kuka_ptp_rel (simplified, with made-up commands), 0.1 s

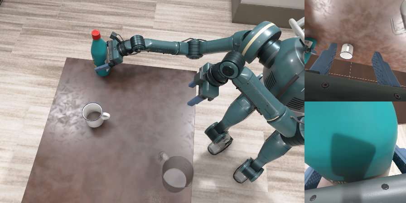R joints 24 43 18 76 -157 48 8, 572 -674 93, 78 -48 -40, -52 -85 0, 108. L joints 110 -14 -65 56 -96 95 -152, 468 -182 327, 30 -30 -90, 71 71 0, 64. Torso joints 349. Camera 911 112 1197, -32 -36 -88, -78 62 3

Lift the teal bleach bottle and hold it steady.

R: PTP_REL {A1 -0.29, A2 -0.28, A3 0.02, A4 -0.05, A5 -0.23, A6 -0.40, A7 0.12}
